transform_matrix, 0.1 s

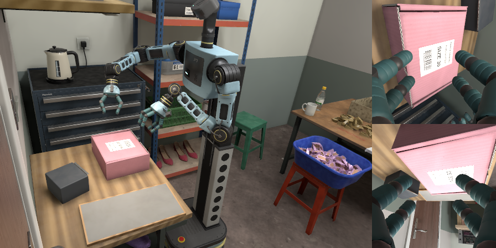R 516 -112 214, 19 54 -82, -97 21 -8, 50, tips 18 -33 131, 19 33 131, -19 33 131, -19 -33 131. L 386 84 207, 64 6 -76, 76 7 65, 49, tips 19 33 131, 19 -33 131, -19 -33 131, -19 33 131. Base. Camera 768 1182 823, -43 -78 -45, -90 43 9
right matrix: -0.129 -0.974 0.187 0.516 -0.813 0.211 0.543 -0.112 -0.568 -0.082 -0.819 0.214; gripper: 0.050; thumb: 0.018 -0.033 0.131; index: 0.019 0.033 0.131; middle: -0.019 0.033 0.131; ring: -0.019 -0.033 0.131
left matrix: -0.087 0.760 0.644 0.386 0.996 0.066 0.057 0.084 0.000 0.647 -0.763 0.207; gripper: 0.049; thumb: 0.019 0.033 0.131; index: 0.019 -0.033 0.131; middle: -0.019 -0.033 0.131; ring: -0.019 0.033 0.131
base: 0.000 0.000 0.000

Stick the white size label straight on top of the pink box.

done
